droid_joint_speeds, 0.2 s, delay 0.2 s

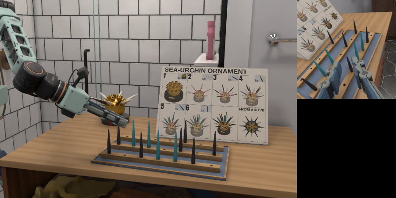R joints 46 57 -10 68 81 63 -116, 645 -421 151, 82 26 -51, 31 -95 0, 26. Torso joints 375. Base. Camera 685 -1342 425, 5 97 -22, 100 -5 0

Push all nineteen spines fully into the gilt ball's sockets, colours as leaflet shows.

[-0.06, 0.31, 0.13, -0.17, 0.14, -0.20, -0.11, 0.81, 0.000, 0.000, 0.000, 0.00]
